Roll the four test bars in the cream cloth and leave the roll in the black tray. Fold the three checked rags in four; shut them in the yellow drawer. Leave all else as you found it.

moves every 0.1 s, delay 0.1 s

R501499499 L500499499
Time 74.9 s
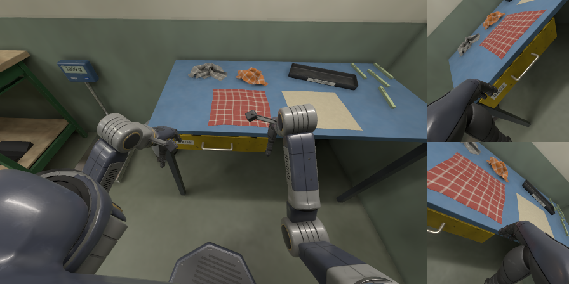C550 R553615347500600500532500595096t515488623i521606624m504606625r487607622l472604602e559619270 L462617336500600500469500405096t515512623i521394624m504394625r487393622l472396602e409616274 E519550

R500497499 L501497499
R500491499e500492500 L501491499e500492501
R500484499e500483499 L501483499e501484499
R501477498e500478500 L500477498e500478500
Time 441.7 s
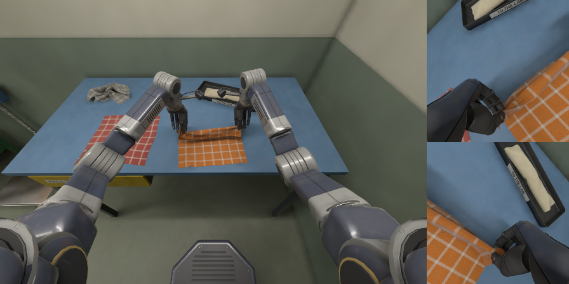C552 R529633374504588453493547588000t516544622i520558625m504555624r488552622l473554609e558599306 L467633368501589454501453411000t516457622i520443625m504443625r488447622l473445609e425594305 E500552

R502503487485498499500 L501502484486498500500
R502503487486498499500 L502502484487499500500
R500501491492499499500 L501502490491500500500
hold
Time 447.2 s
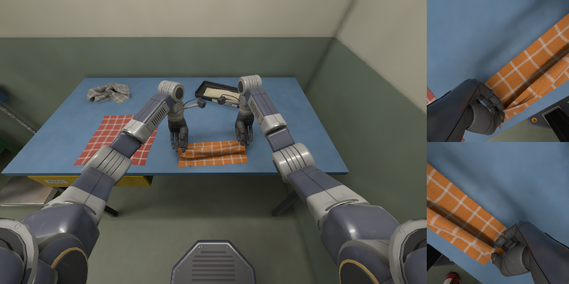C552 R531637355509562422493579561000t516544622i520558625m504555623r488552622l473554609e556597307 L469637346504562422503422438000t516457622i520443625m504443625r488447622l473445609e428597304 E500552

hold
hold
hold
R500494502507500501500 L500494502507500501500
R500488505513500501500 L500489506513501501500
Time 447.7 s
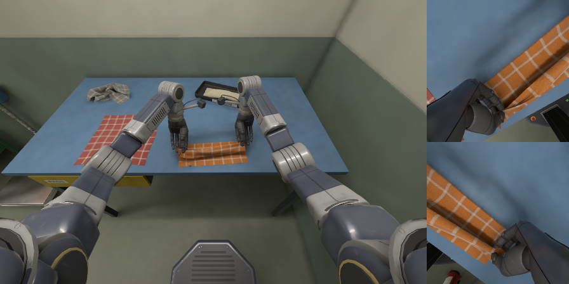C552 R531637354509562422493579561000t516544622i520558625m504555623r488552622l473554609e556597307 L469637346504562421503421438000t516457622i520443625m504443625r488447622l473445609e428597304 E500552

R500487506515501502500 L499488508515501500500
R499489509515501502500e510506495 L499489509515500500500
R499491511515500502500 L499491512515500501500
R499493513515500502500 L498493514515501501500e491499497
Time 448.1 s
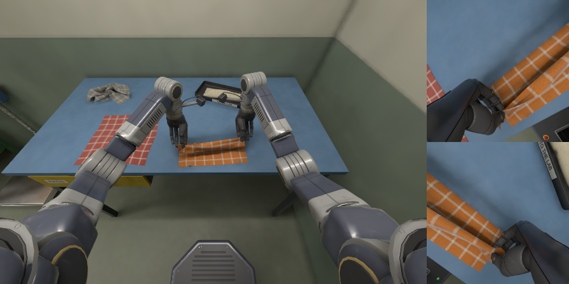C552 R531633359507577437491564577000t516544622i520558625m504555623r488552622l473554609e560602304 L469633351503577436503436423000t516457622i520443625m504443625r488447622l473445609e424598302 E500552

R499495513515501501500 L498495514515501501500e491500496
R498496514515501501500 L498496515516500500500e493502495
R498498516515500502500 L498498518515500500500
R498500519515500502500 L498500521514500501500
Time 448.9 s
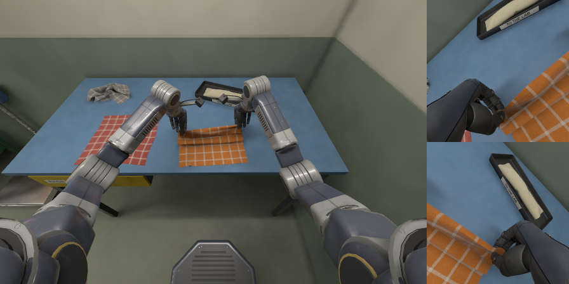C552 R529632377502597477489523597000t516544622i520558625m504555623r488552622l473554609e562607299 L467632370501597477503477403000t516457622i520443625m504443625r488447622l473445609e420600298 E500552

R498506520510500501500 L498506521510500500500
R498508519506501501500 L498508520506500500500
R498510518504500501500 L498509519504500500500
R499511517503500500500 L499510518503500500500e504495506
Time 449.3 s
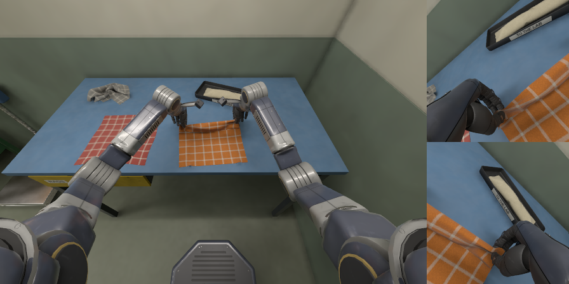C552 R528635387501600492490508599000t516544622i520558625m504555623r488552622l473554609e562608299 L466635382501600491503491400000t516457622i520443625m504443625r488447622l473445609e421602298 E500552

R499511515503500500500 L499511516503500500500
R498511513503500501500 L498512515503500500500
R499511512 L499512513
R499511510501500500500 L499510511
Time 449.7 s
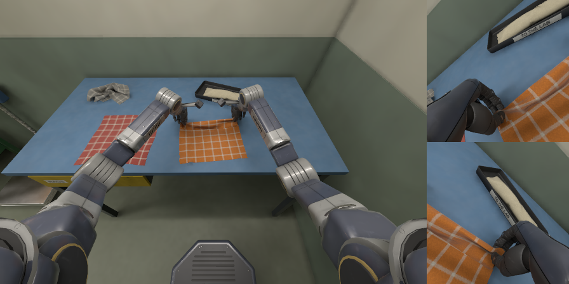C552 R527640395500600496489504599000t516544622i520558625m504555623r488552622l473554609e560606300 L465641390500600495503495400000t516457622i520443625m504443625r488447622l473445609e423600300 E500552

R499507505 L499506507501499500500
hold
L500499498501500500500
hold
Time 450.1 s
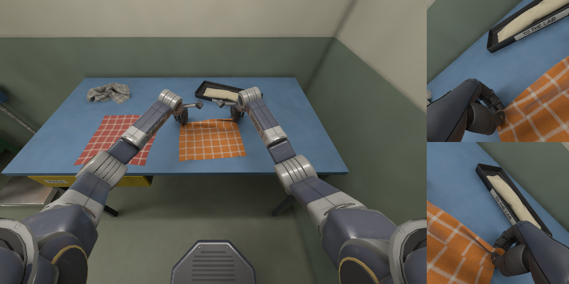C552 R526644398500600496489504599000t516544622i520558625m504555623r488552622l473554609e559605302 L465644393501600496504496400000t516457622i520443625m504443625r488447622l473445609e425600301 E500552

hold
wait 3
Rt500508497i500491497r500501500 Li500508497
Rt500500499i500498499m500504501r500506501l499506501 Lt500498499i500502499m500498500r500494501l499495501
Rt499485502i500510500m500514502r500514500l499512501 Lt499513502i500490501m499488501r500489500l499487501
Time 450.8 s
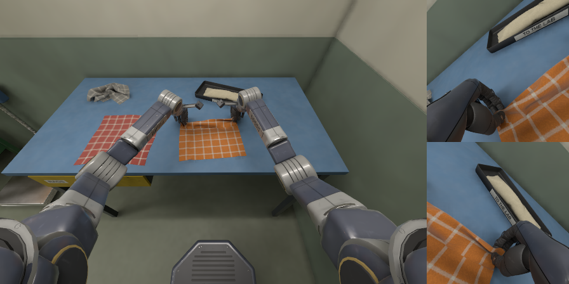C552 R526644398500600496489504599000t516544622i521558625m504555624r488553622l473554609e559605302 L464644393500600497504497400000t516457622i521443625m504443625r488447622l473445610e425600301 E500552

Rt499475503i500517501m500519502r500518500l500521500 Lt499524502i500483500m500487500r500477500l498480500
Rt499476503i500517501m500516501r500518499l501518499 Lt499524502i500482500m500487500r500483499l500484499
Rm500509500l500511499 Lt500514501m500490500r500488499l501489499
Rr500506500l500505499 Li500496500
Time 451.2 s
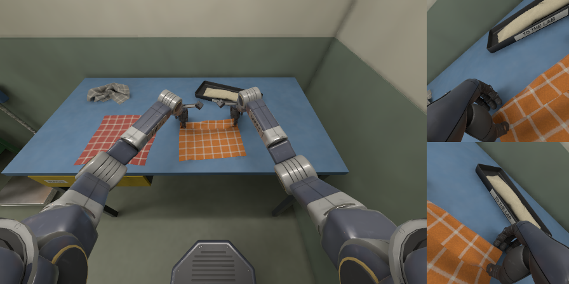C552 R526644398500600496489504599039t515520625i521574626m504574626r487573622l472576610e559605302 L464644393500600497504497400038t515480624i521426625m504428625r488426622l471425610e425600301 E500552

Rl500502500
Rr500501500
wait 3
R500489497502501500500t500496500i500504500m500504500r500504500l500504500 L501489498501499500500t500504500i500496500m500496500r500496500l500495500
R500480495504501500500 L502481496502498500500
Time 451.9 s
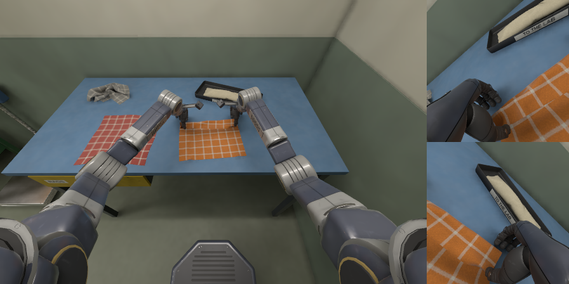C552 R526644398500600496489504599044t515517625i521576626m504576625r487577622l472579609e559605302 L464644393500600497504497400044t515482625i521424625m504424625r487423621l472422610e425600301 E500552

R499483491 L502482491502497501500
R498490487 L503488486501497501500
R497493484 L503493483501497500500
R498496482 L503497480
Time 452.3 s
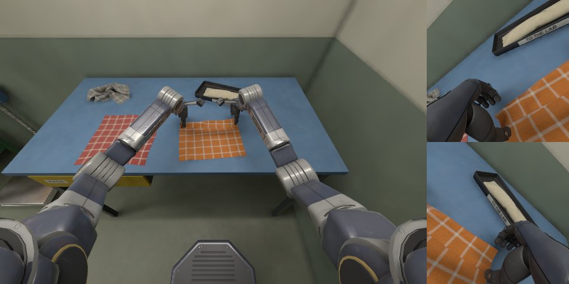C552 R526637395500600500490500600052t515513625i521580626m504580625r487581622l472583609e560607300 L465637390500600499507499400052t515486625i521420625m504420625r487419621l472417610e423600300 E500552

R498501481500500500500 L503501480500499500500e494507492
R498505482 L503506481
R498511482 L504511481
R498514483 L504514482500500500500
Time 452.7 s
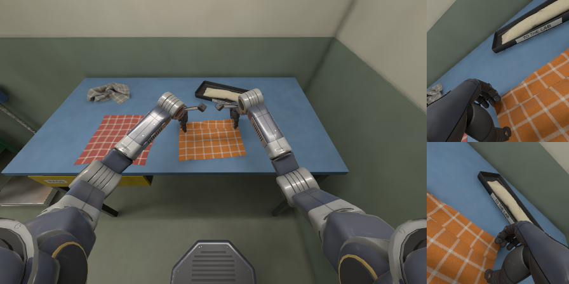C552 R525637387500600500490500600052t515513625i521580626m504580625r487581622l472583609e561612295 L467637382500600500510500400052t515486625i521420625m504420625r487419621l472417610e421604296 E500552

R499510489 L502509489
hold
L500500499
hold
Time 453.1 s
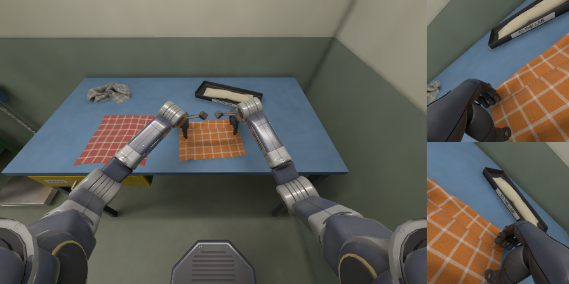C552 R524641383500600500490500600052t515513625i521580626m504580625r487581622l472583609e561616291 L468641377500600500510500400052t515486625i521420625m504420625r487419621l472417610e420608292 E500552

Rt500502500i500499500r500497500l500497500 Lt500498500i500503500m500503500r500503500l500503500
R500501499501500500500t500507499i500497499m500498499 L500501499501500500500t500493499i500502500m500501500
R500503499t500504500i500496500m500496500r500497500 L500503499t500496500i500503500m500503500l500501500
R500504498501500500500t500504500i500496500m500495500r500496500l500497500 L501504498501500500500t500497500i500501500m500501500r500504500l500504500
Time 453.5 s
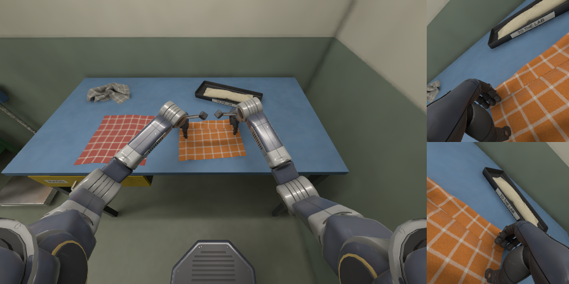C552 R524642383500600501490499600049t515515625i521579625m504580625r487579622l473580609e561616290 L468642377500600501510501400048t515484625i521422625m504421625r487421621l472419610e420608291 E500552

R501504498502500500500t500504500i500495500m500495500r500495500l500496500 L501504498502500500500t500493499i500504500m500503500r500506500l500506500
R501504499502500501500t500504500i500495500m500495500r500495500l500496500 L500504499t500496500i500505500m500505500l500503500
R500503499502500501500i500498500m500499500l500496500 L500504499502500500500m500505500l500503500
R500503499t501508498i500496499m500498499 L501503499i500501500m500501500
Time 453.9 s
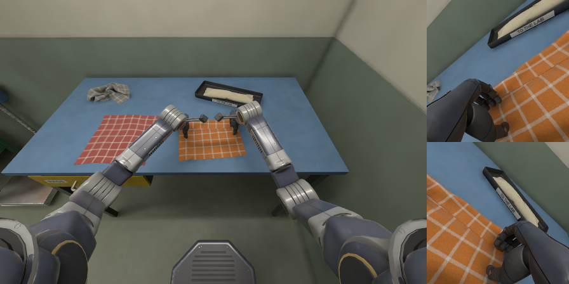C552 R524644383500600503490497599037t515521624i521573625m504574625r487573622l473576609e562618289 L468644377500600503510503401037t515477624i521426625m504425625r487427621l472424610e420610290 E500552

R500503499t500502500i500498500m500499500 L501503499t500492498i500504499m500502499
R500503499t500507499i500496500m500497500 L500503499t500498500i500501500m500501500
R500503499t499497501i500501501m500499501 L500503499t500493499i500504500m500503500
R500503498 L500503499t500505501i500499501m500501501
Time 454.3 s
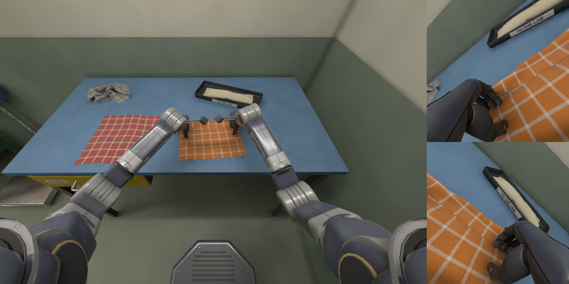C552 R524646383499600504490496599030t515526624i521569625m504572625r487572622l473574609e561618288 L468646377500600504510504401030t515473624i521429625m504428625r487427621l472426610e421611289 E500552

R500503498 L500503499
R500503499t500497500 Lt500506501
Rt500499500i500498500m500499500r500496500l500496500 Lt500503501i500501500m500501500r500503500l500503500
Rm500498500r500498500l500498500 Lt500497500i500504499m500502499r500508500l500507500
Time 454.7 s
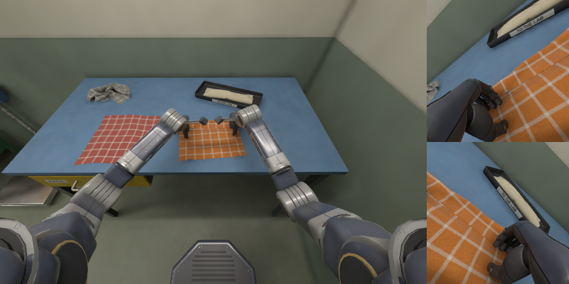C552 R524646383499600504490496599031t515525624i521571626m504571626r487572622l473574609e561619288 L468646378500600504510504401031t515474624i521429626m504429626r487427621l472426610e421611289 E500552

R500503499501500500500t500502501i500497500m500496500r500496500l500497500 L500504498501500501500t500492499i500506499m500503499
Rt501505499i500495499m500498499r500494500l500494500 Lt501486496i500508498m500505498l500505500
R501503498501500500500t501512498i500492498m500497499r500493500l500493500 Lt501486496i500508498m500505499r500502500
Rt502517495i500489497m500495498r500494500l500494500 L500503500501500500500t501490497i500506499m500504499r500502500l500502500
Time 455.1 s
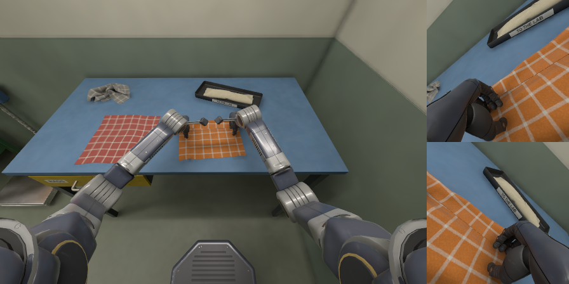C552 R524646383499600505490495599027t515526624i521567626m504568625r487567622l473569609e561619288 L468647378499600505510505401018t515467623i521435624m504432625r487435621l472433610e421611289 E500552

R500503499501500500500t501510498i500494499m500497500r500497500 L500501499m500503500r500502500l501502500
R500501499t499496502i500502501m500497501r500501500l500501500 L500501498501500500500t500497500i500503500m500502500r500502500l501503500
R500500498501500500500t499493503m500502501r500499500l500498500 Lt500497500i500503500m500503500r500503500
R500501498502500500500t500501500i500499500m500499500r500497500l500497500e503500499 L500501498501500500500l500503500
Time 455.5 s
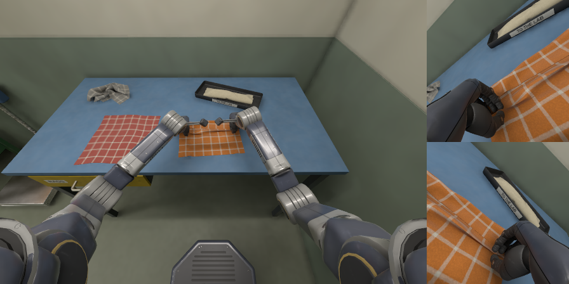C552 R524647383499600506490494599008t516538622i521559624m504564624r487562622l473564609e561619286 L468647378499600507510507401003t516457620i521441623m504437624r487437621l473436610e421612288 E500552

Rt501510497i500492498m500497499r500496500l500496500 Lt500497499i500504499m500503500r500503500l500503500
Rm500496499 L500501498501500500500t500496499m500503500r500503500
R501501499501500500500t501508498i500495499m500496499r500498500l500498500 Li500504499l500502500
Ri500495499 Li500505499m500502500r500502500
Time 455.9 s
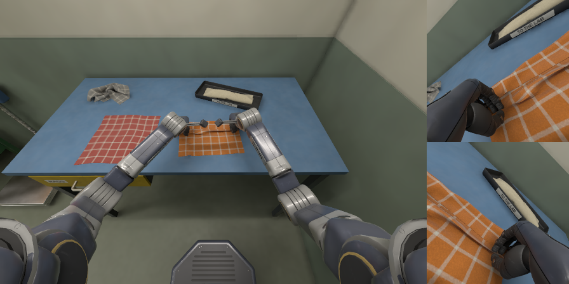C552 R524647383499600508490492599002t516542621i521557624m504562624r487559622l473561609e562620286 L468647378500600508510508401000t516456620i521442624m504440624r487441621l473439610e420613287 E500552

Rt501507498m500498500r500498500l500498500 Lt500495499l500502500
Ri500493498m500498500r500498500l500498500 Li500506499m500502500r500502500
Rt500508497r500498500l500498500 Ll500502500
Rm500498500r500498500l500498500 Lt500494498i500507498m500502500r500502500
Lt500493498i499507498m500502500r500502500l500502500
Ri499492498
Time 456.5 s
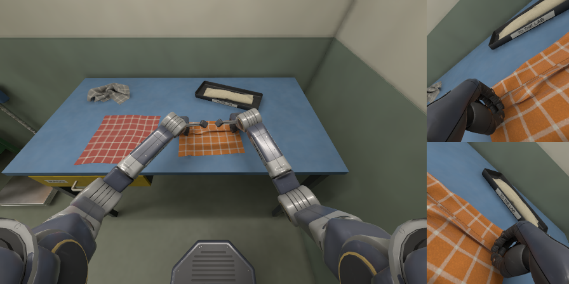C552 R524647383499600509490491599000t516542622i521557624m504558624r487555622l473557609e563620285 L468647378500600509510509401000t516456621i521442625m504443624r487445621l473442610e420613287 E500552

Rt500509497m500498499r500499500 Lt500493497i499508497m500502499
Rl500499500 Lt501492497i500509497m500502499r500501500l500502500
R500501499i499492497m500498499r500499500 L500502499
Rt501510496r500499500l500499500
Rm501498499
Lr500501500
hold
R500498499 L500499499
R500495499 L500496499
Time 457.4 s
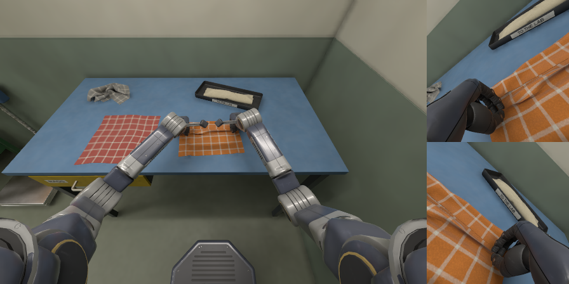C552 R524647383499600509490491599000t516542622i520557625m505557624r487553622l473555609e562620285 L468647378500600509510509401000t516455622i521442625m504444624r487447621l472445610e420613287 E500552

R500491499 L500492499
R500488499 L501489499m500502500
R500487499 L501487499e497493506
R500487499 L500487500
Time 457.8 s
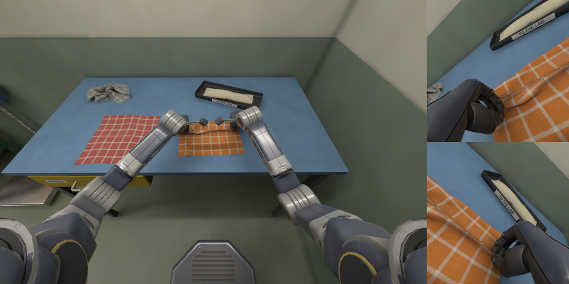C552 R524644383499600509490491599000t516542622i520557625m505557624r487553622l473555609e563619286 L468644377500600508510508401000t516455622i521442625m504444624r488447621l472445610e420612287 E500552

R500486501 L499486501i499509497m500502499
R500485502499501500500 L500484502t501491497
R501482504 L500482504500501500500
R501481505500501500500 L500481506r500501500
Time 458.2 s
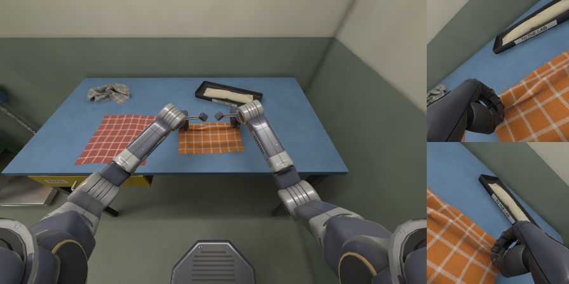C552 R524638383499600508491492599000t516542622i520557625m505557624r487553622l473555609e562617289 L468638378500600508510508401000t516455622i521442625m504445624r488447621l472445610e419609290 E500552

R500479505500501500500 L500479506499501500500i499510497m500502499l500501500
R500478504499501500500 L501478506
R500477504 L500478506500501500500t501491496m500503499
R500477502500501500500 L500477505500501500500t501490496i500510496
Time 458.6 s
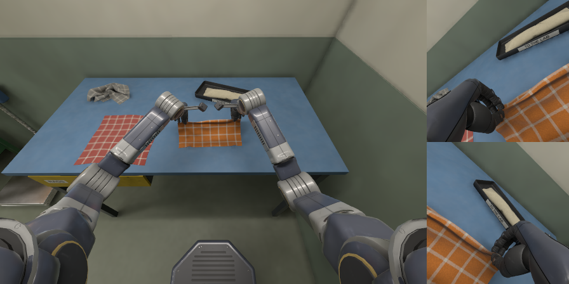C552 R524629386499600507492493599000t516542622i520557625m505557624r487553622l473555609e562613294 L468629381500600507508507401000t516455622i521442626m504445624r488448621l472446610e420604295 E500552

R500476500499502500500 L500476504498502500500r500501500e499482513
R500475499497502500500 L500475503497502500500
R501475499497502500500 L500474502497502500500
R501474498497502500500 L500474502497502500500i499510497
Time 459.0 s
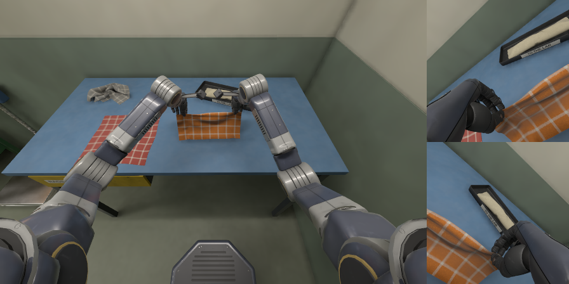C552 R524619387500600505494495600000t516542622i520557625m505557624r487553622l473555609e561608299 L468619383500600505506505400000t516455622i521443625m504445624r488449621l472446610e419598300 E500552

R501472497497502500500 L500472502497502500500
R500473497497502500500 L500473502498502500500
R500483498 L500483500499502500500l500501500
R500494498 Lt501489496i499510496
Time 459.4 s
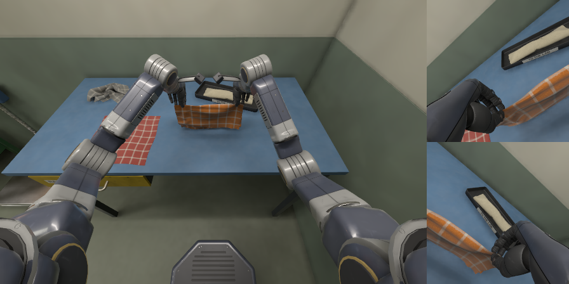C552 R524607386500600501498499600000t516542622i520556625m505557624r487553622l473555609e560601305 L468607385500600501502501400000t516456622i521443626m504446624r488449621l472446610e420590305 E500552

hold
hold
Lm501503499
hold
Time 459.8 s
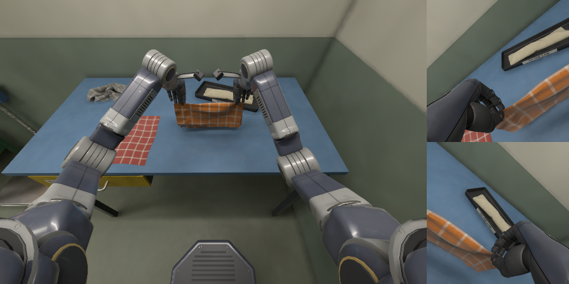C552 R524606386500600500498500600000t516542622i520557625m505557624r487553622l473555609e559600305 L468606384500600500501500400000t515455622i521443626m504445624r488449621l472447610e420589305 E500552

Lr500501500
hold
hold
hold
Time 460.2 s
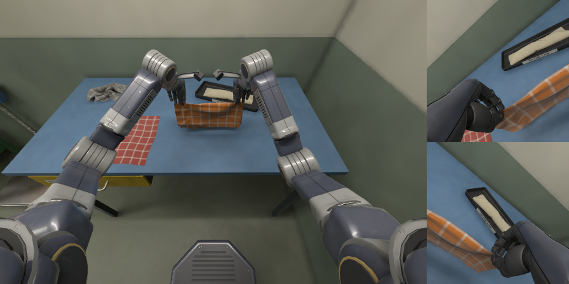C552 R524606386500600500498500600000t516542622i520557625m505557624r487553622l473555609e559600305 L468606384500600500501500400000t515455622i521443626m504446625r488450621l472447610e420590305 E500552

hold
hold
hold
hold
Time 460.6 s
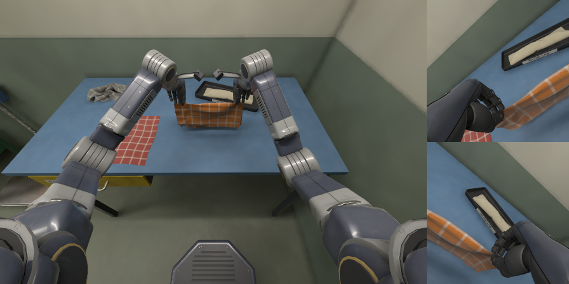C552 R524606386500600500498500600000t516542622i520557625m505557624r487553622l473555609e559600305 L468606384500600500501500400000t515455622i521443626m505446625r488450621l472447610e420590305 E500552

hold
hold
hold
hold
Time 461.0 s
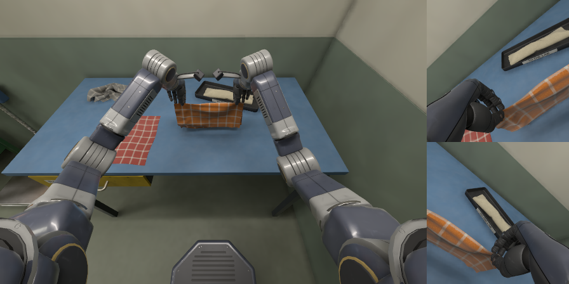C552 R524606386500600500498500600000t516542622i520557625m505557624r487553622l473555609e559600305 L468606384500600500501500400000t515455622i521443626m505446625r488450621l472447610e420590305 E500552

hold
hold
hold
hold
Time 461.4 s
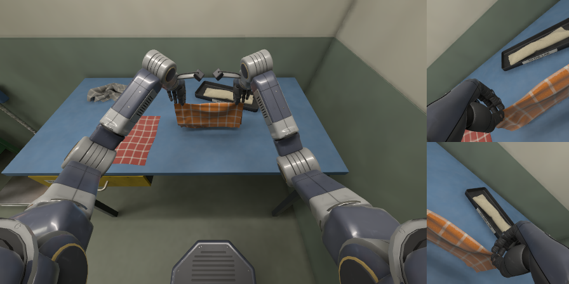C552 R524606386500600500498500600000t516542622i520557625m505557624r487553622l473555609e559600305 L468606384500600500501500400000t515455622i521443626m505446625r488450621l472447610e420590305 E500552

R501505496 L500505496
R501512493 L500511493
R501513490502501500500 L500513490502500500500
R501511488504501500500e507514488 L500512488504500500500e493512490
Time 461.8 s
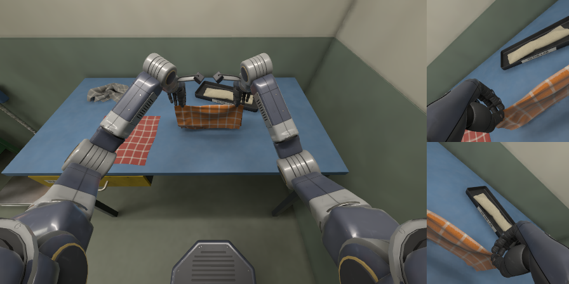C552 R525609384500600500498500600000t516542622i520557625m505557624r487553622l473555609e560602304 L468609383500600500501500400000t515455622i521443626m505446625r488450621l472447610e420592304 E500552

R501510486505500500500 L501511486504500500500
R500510485504500500500 L501510486504500500500
R500511485504500500500 L501510485504500500500
R501511486505500500500 L500511485505500500500
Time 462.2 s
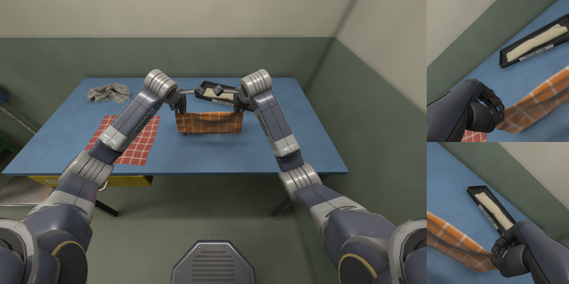C552 R525614379500600506499494600000t516542622i520557625m505557624r487553622l473555609e562610297 L468614378500600506501506400000t515455622i521443626m505446625r488450621l472447610e417598299 E500552

R501512485505500500500 L500512485505500500500
R500512485505500500500 L500512485505500501500
R500512485505500500500 L500512485506500500500
R501513484505500500500 L501513484506500500500
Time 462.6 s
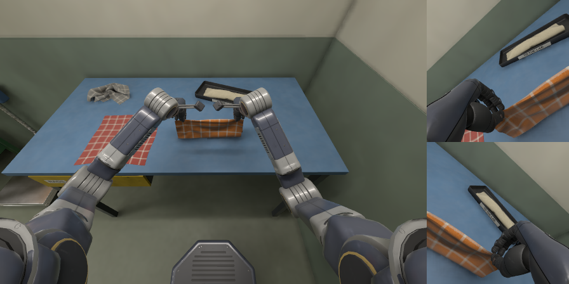C552 R525619374500599514499486599000t516542622i520557625m505557624r487553622l473555609e563617288 L468619372500599514501514401000t515455622i521443626m505446625r488450621l472447610e415606291 E500552

R501514484506500500500 L501513484505500500500e497516480
R500513484506500500500 L500513484505500500500e497515479
R500513484505500500500 L500513484505500500500e500516476
R501513484506500500500 L500513483506500500500e502517474
